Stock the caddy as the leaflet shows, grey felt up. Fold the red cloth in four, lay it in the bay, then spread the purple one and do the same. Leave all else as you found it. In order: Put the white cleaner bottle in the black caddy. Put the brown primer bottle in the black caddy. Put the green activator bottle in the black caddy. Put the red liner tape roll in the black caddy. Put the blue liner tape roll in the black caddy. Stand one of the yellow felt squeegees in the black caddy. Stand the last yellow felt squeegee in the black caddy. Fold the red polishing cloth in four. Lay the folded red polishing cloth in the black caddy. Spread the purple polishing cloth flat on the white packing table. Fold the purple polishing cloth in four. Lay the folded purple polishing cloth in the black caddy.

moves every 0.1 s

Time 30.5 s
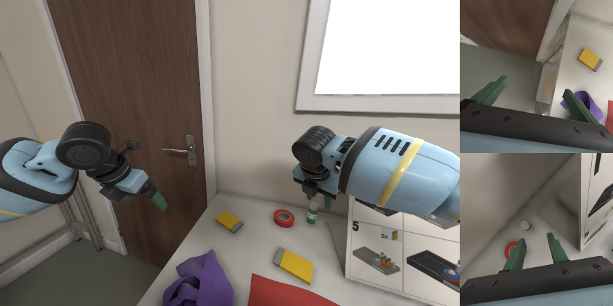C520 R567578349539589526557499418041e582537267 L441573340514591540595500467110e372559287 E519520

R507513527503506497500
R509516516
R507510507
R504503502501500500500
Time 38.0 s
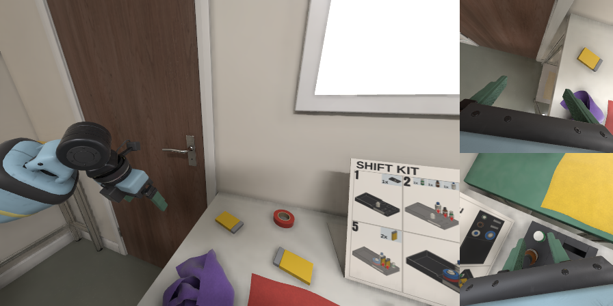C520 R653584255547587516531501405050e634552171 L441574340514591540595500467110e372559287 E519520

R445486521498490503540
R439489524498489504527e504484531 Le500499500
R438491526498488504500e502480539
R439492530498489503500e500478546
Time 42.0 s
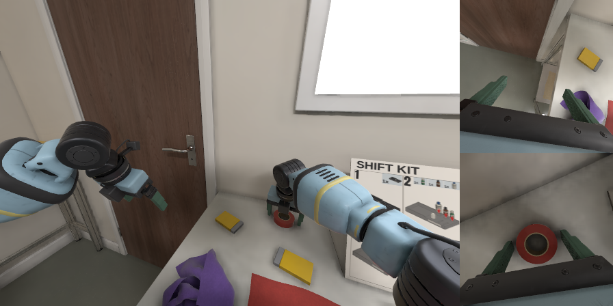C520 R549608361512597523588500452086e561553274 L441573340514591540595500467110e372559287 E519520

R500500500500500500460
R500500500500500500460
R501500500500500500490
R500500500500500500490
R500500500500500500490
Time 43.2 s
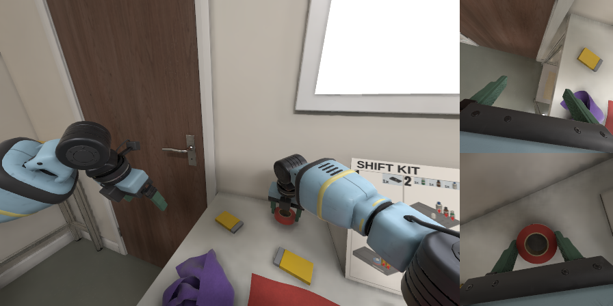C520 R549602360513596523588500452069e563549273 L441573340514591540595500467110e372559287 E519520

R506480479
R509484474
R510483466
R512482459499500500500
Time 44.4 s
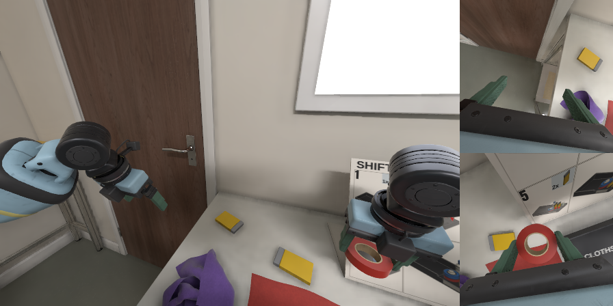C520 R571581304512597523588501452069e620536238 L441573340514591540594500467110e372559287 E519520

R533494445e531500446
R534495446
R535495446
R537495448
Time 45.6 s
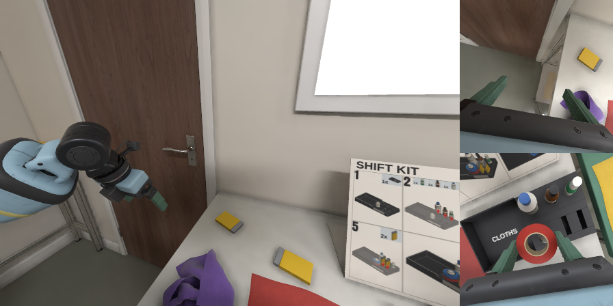C520 R622578244512597523588500452069e631553162 L441573340514591540594500467110e372559287 E519520

R510517493e494508486 Le501503501
R503510498
hold
R499501500
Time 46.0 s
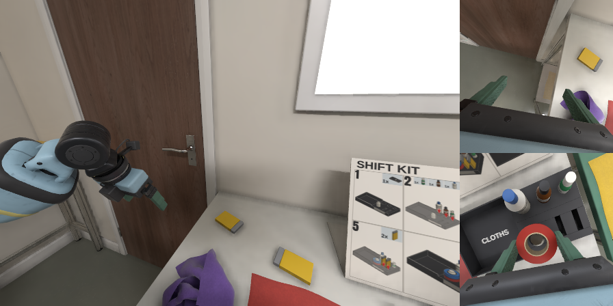C520 R625583242513597523588500452069e630555158 L441573340514591540595500467110e372560287 E519520

hold
R500501501
R500504501
R500508502500500501500
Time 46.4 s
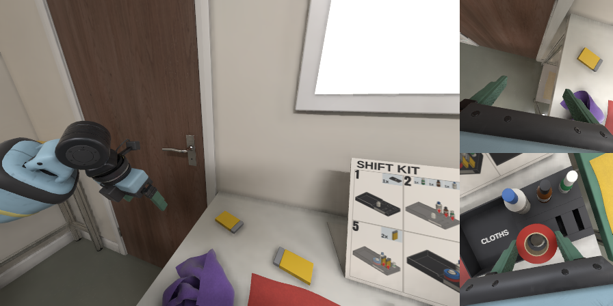C520 R625584242512597523588500452069e630555158 L441573340514591540595500467110e372560287 E519520

R500510502
R501511501
R500513500
R500516500
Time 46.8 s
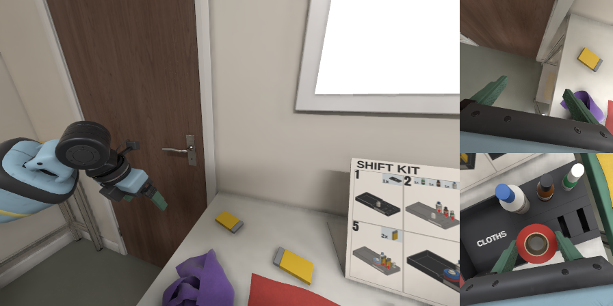C520 R625589243512597523588500452069e630556157 L441573340514591540595500467110e372560287 E519520

R500519500501500500500
R500521500
R500518500
R500513500
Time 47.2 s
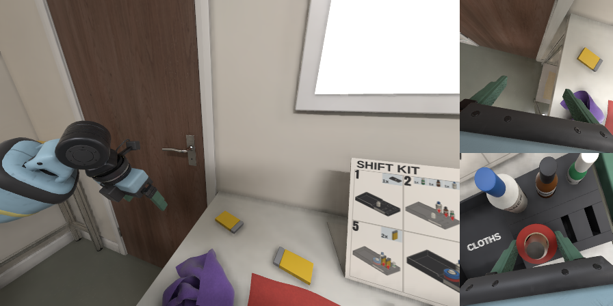C520 R625597243512597523588501452069e628556154 L441573340514591540594500467110e372560287 E519520

R500507500
R500503500500500500515
hold
hold
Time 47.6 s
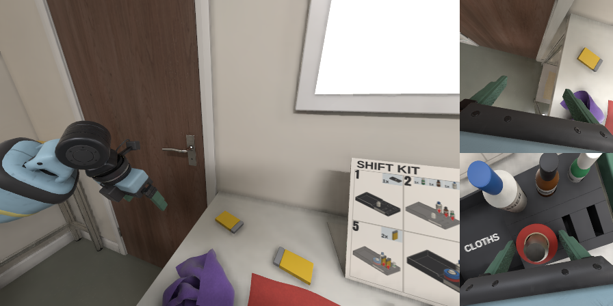C520 R625599243512597523588501452084e628556154 L441573340514591540595500467110e372560287 E519520

hold
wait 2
R500486500e500502503
R500474500e502502506
R500480500e503498504
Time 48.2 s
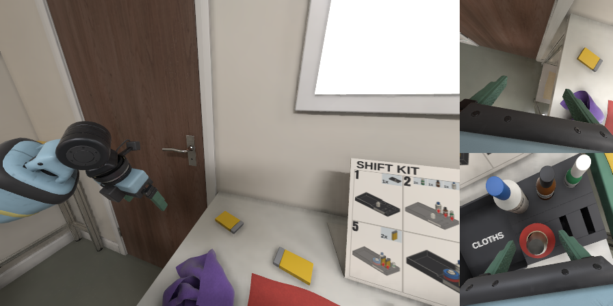C520 R625592243512596524588501452084e629557155 L441573340514591540595500467110e372560287 E519520

R500493500e502495501
Re501496500
R499498500500500500507
R492486502499500500500
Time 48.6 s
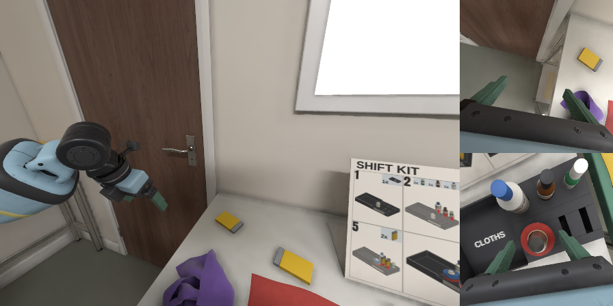C520 R625591243512597523588501452091e629556156 L441574340514591540594500467110e372560287 E519520

R482474506
R464478513497500501500
R448490518496500502500
R438497520495500503500
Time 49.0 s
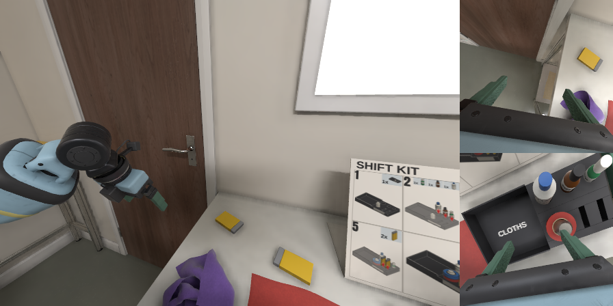C520 R607583249510598519588500452091e634551169 L441574340514591540595500467110e372560287 E519520

R436499519496500503500
R436499517496500502500e504480567
R435499516497500502500
R434498515498500502500
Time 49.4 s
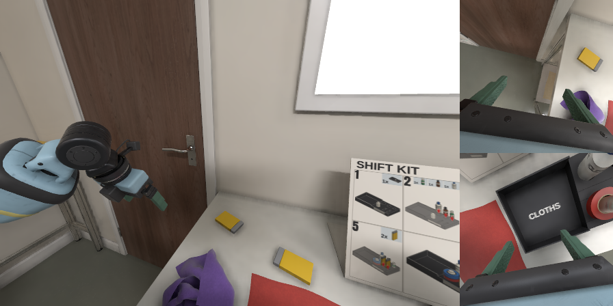C520 R583582255508599514588500452091e636543198 L441573340514591540595500467110e372560287 E519520

R433499514498500502500
R434499513498500502500e471477574
R434499513498499502500e463477570
R434499514498499502500e454481567
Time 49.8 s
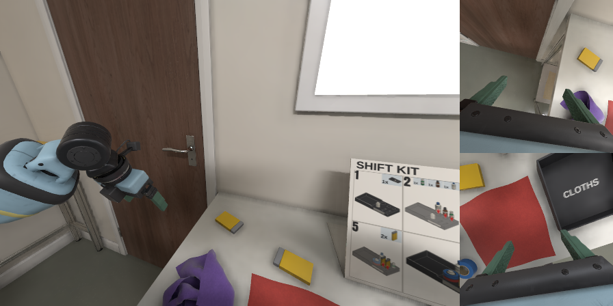C520 R551582262506599511588500452091e624534230 L441574340514591540595500467110e372560288 E519520

R433499514498500502500e449485562
R433501514498500502500e443487555
R433505514498500502500e441491548
R434509514497500502500e442497541
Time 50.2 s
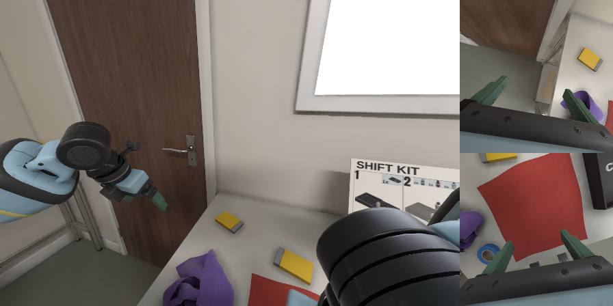C520 R522583267504600507588499452091e600528255 L441574340514591540595500467110e372560287 E519520

R435511514497500503500
R435514514497500503500e442513531
R435515514498500502500e440515526
R438515513498500502500
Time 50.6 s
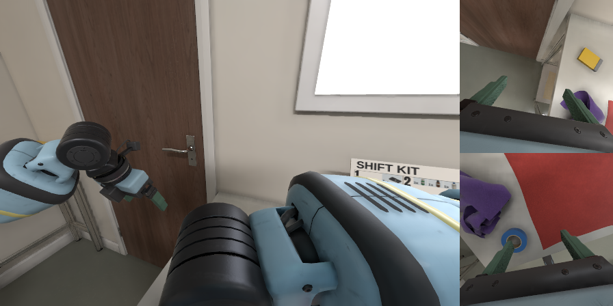C520 R495589272502600502588499452091e574532268 L441574340514591540595500467110e372560287 E519520

R444515512498500502500
R461519509499500502500
R480521506
R493515504
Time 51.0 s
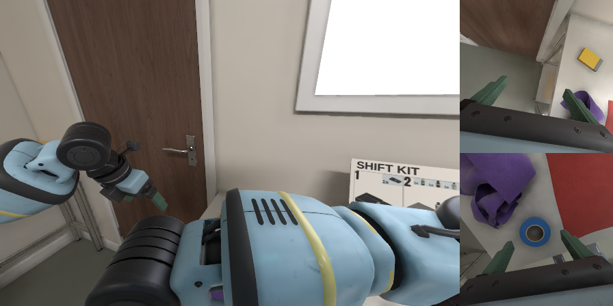C520 R480597275501600500588499452091e557537272 L441574340514591540595500467110e372560287 E519520

R499506503500500501500
R500501501
hold
R500501500
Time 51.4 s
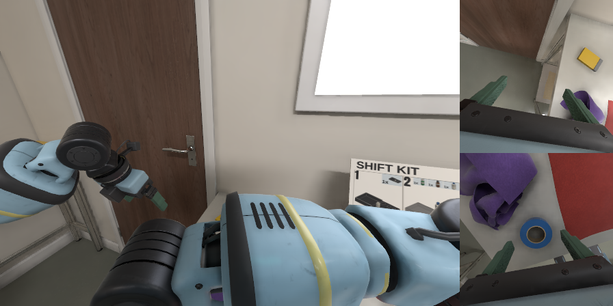C520 R480598276500600500588500452091e557538273 L441574340514591540594500467110e372560287 E519520

R500507500
R499514500
R499517500
R499517500
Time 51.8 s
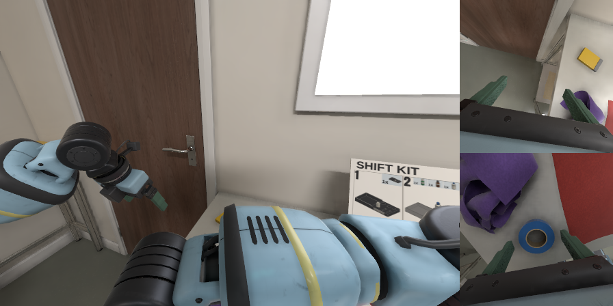C520 R480603275500600500588500452091e557541273 L441574340514591540595500467110e372560287 E519520

R499516500
R500514500
R501509500
hold
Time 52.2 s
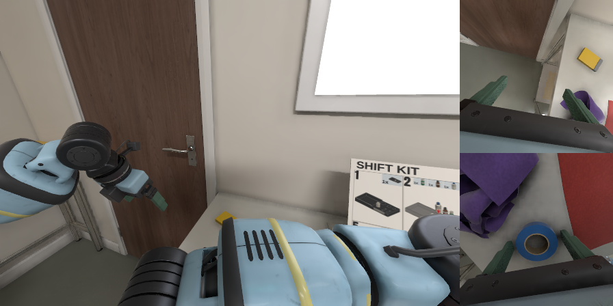C520 R480608275500600500588500452091e556544273 L441574340514591540595500467110e372560287 E519520

hold
R500499500500500500460
R500500501500500500460
R500500501500500500460
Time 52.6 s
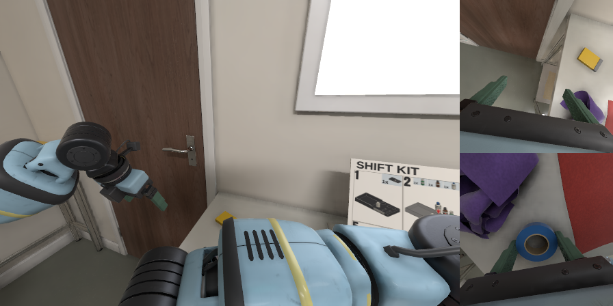C520 R480608275500600500588500452071e556544274 L441574340514591540595500467110e372560287 E519520

R500500500500500500460
R500500500500500500490
R500500500500500500490
R500500500500500500490
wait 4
R501487499e501489499
R506474498
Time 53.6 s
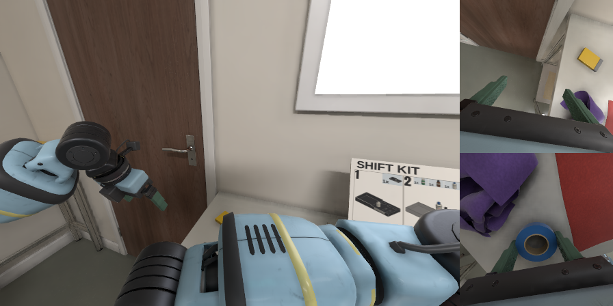C520 R480604275500600500588500452069e557542273 L441573340514591540595500467110e372559287 E519520

R522473495500502500500
R540481491500504500500
R553487488500506500500
R559490486500506500500e559491483
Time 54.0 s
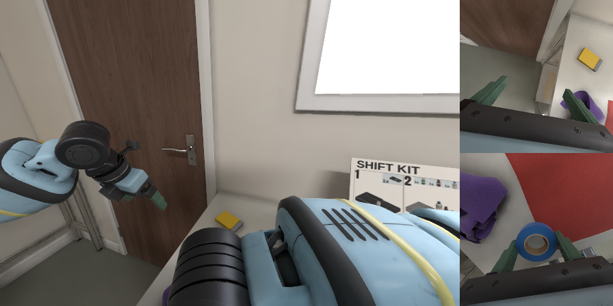C520 R495597272499600501585501448069e572537270 L441573340514591540594500467110e372560287 E519520

R562491485499506500500
R563491485499507499500
R563492486499507499500
R562492486500507499500
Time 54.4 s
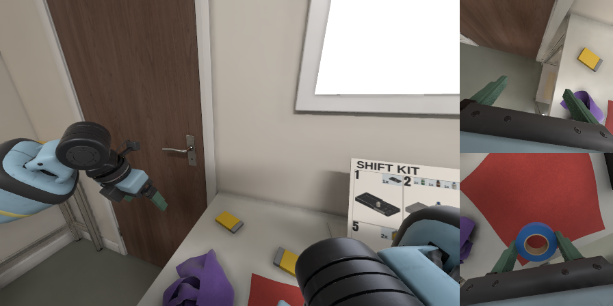C520 R525593265499600500579501439069e599536258 L441573340514591540594500467110e372560287 E519520

R562491485500506499500
R563491485500506499500e553500445
R563491485499507500500
R562491485499507500500
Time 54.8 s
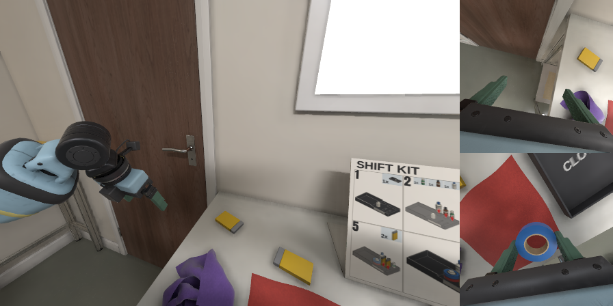C520 R552589259499600501572501431069e622537235 L441573340514591540594500467110e372560287 E519520

R562491485499507499500
R562491486500506499500
R562491486500506500500
R563492486499507500500e513512433
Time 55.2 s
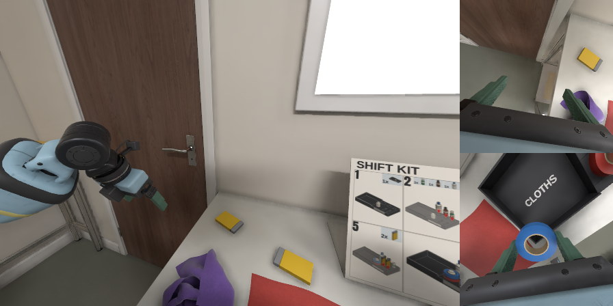C520 R578585252499600501566501425069e635543205 L441573340514591540594500467110e372560287 E519520

R563491486499507499500e507511439
R563491486500506499500e501512446
R563491485500506499500
R563491485500507500500
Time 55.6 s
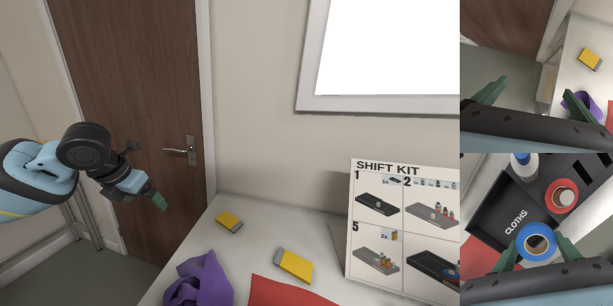C520 R605581246499600501558501419069e636548181 L441574340514591540594500467110e372560287 E519520

R560492487499507500500
R552495489499506499500
R535506493
R518516496
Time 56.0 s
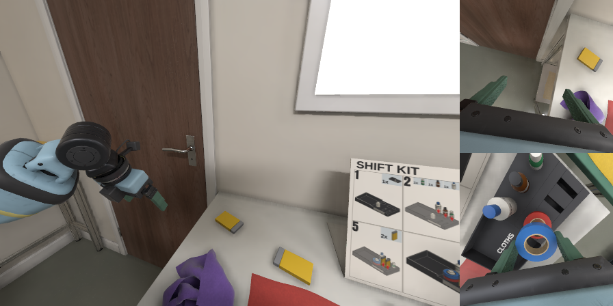C520 R623582242500600500552500415069e634551170 L441573340514591540594500467110e372560287 E519520

R507513499
hold
hold
hold
R501503500
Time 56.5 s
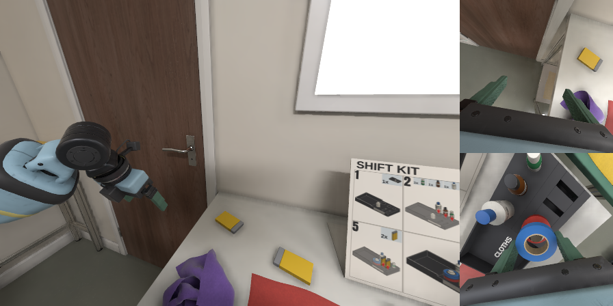C520 R624584242500600500553500415069e634552169 L441573340514591540595500467110e372560287 E519520

R502507500
R501510500
R500512500
R500514500
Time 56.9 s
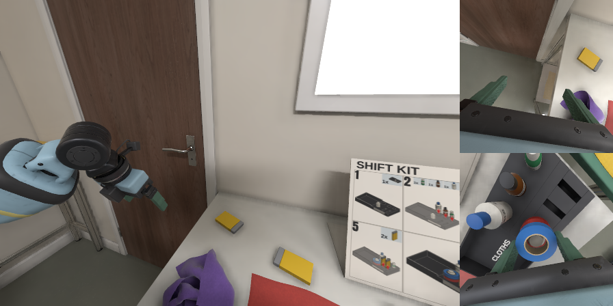C520 R625589242500600500552500415069e634552168 L441573340514591540595500467110e372560287 E519520

R500514500
R500514500
R500513500
R500508500
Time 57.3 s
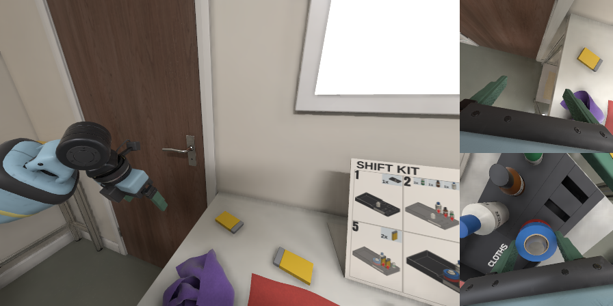C520 R625595242500600500553500415069e633553166 L441573340514591540594500467110e372560287 E519520

R500503500500501500515
hold
hold
hold
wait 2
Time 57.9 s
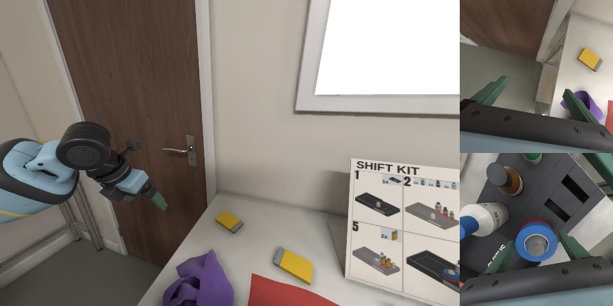C520 R625595242500600500552500415084e633553166 L441573340514591540595500467110e372560287 E519520

R500485500
R499471501501500500481
R492466507501502499500
R483470516500506498500
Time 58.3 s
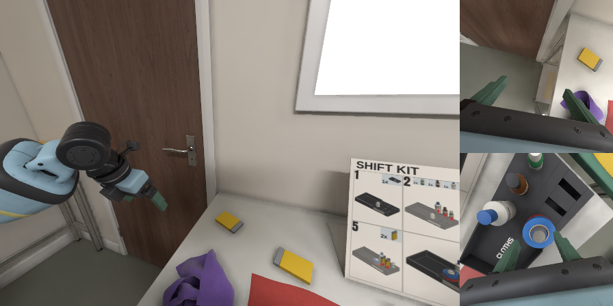C520 R624585243501600501551501414066e634552169 L441573340514591540595500467110e372560288 E519520

R470483529501511496500
R459498540502516494500e506485551 Le500499500
R453506545502518493500e503481560
R452506546503518494500
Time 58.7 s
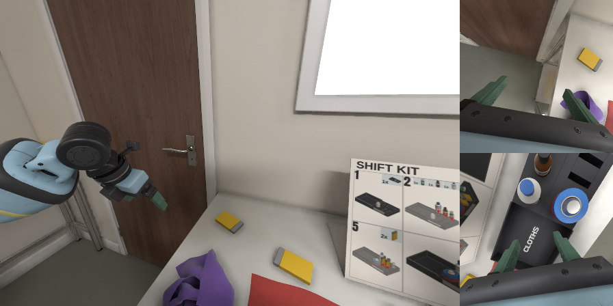C520 R605582261511599502529499404065e636546191 L441574340514591540595500467110e372560287 E519520

R451507546502518494500
R451507546502518494500
R451507546501518494500e473485575
R452506545501518494500e464478570
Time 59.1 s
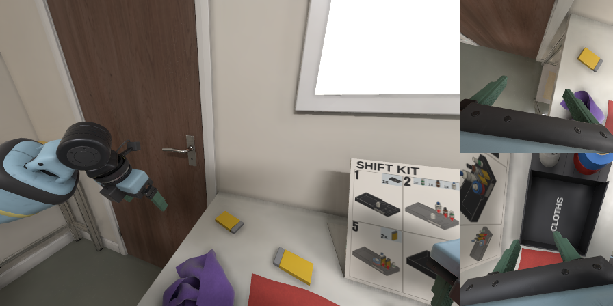C520 R584585281520598499502499400065e629539223 L441574340514591540595500467110e372559287 E519520

R451506545501518493500e455471565
R452506544500518493500e449476560
R451506545499519494500e442484557
R451506545499519494500e436485550
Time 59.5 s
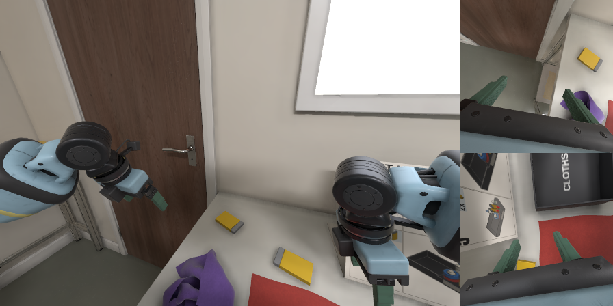C520 R563588300529595491474498403065e607530250 L441573340514591540595500467110e372559287 E519520

R452507542499517494500e431487543
R454505540499516495500e430494536
R460505536498515496500e432499528
R466505532499513496500e437505521
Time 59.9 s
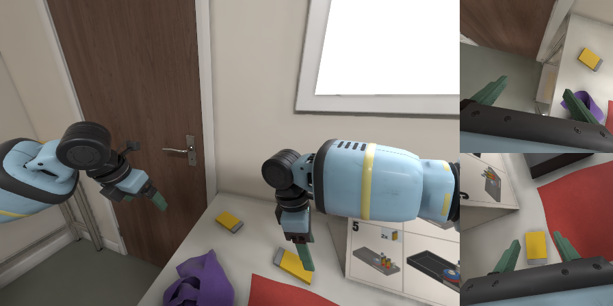C520 R546590314534592481455499411065e577527266 L441573340514591540595500467110e372559287 E519520

R470505528499511496500
R480512519499508498500
R491519510500504499500
R499514504
